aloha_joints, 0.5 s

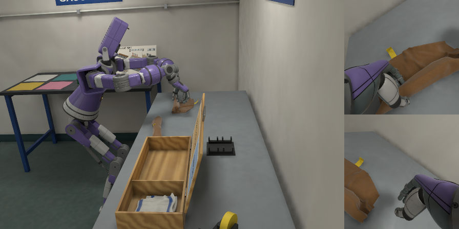R joints 128 47 -92 87 -100 68 -141, 622 -200 973, -14 6 -99, 99 9 -14, 20, tips 15 29 124, 21 64 125, 4 64 125, -12 65 121. L joints 119 27 -91 85 77 -79 64, 570 58 888, -38 -8 -92, -92 -5 39, 33, tips 15 -20 125, 22 -68 126, 4 -68 126, -12 -67 121. Torso joints 366. Base. Camera 794 -2087 1628, -12 92 -37, 99 10 -6
[2.074, 0.478, -1.581, 1.478, 1.345, -1.376, 1.111, 0.34, 0.015, -0.020, 0.125, 0.022, -0.068, 0.126, 0.004, -0.068, 0.126, -0.012, -0.067, 0.121, 2.241, 0.814, -1.602, 1.520, -1.742, 1.193, -2.458, 0.21, 0.015, 0.029, 0.124, 0.021, 0.064, 0.125, 0.004, 0.064, 0.125, -0.012, 0.065, 0.121, 0.366, 0.000, 0.000, 0.000]

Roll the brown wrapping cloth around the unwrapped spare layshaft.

[2.079, 0.473, -1.575, 1.462, 1.352, -1.383, 1.098, 0.47, 0.015, -0.017, 0.125, 0.021, -0.076, 0.125, 0.004, -0.078, 0.125, -0.012, -0.077, 0.122, 2.241, 0.815, -1.603, 1.521, -1.742, 1.193, -2.457, 0.21, 0.015, 0.029, 0.124, 0.022, 0.064, 0.125, 0.004, 0.065, 0.126, -0.013, 0.065, 0.122, 0.366, 0.000, 0.000, 0.000]
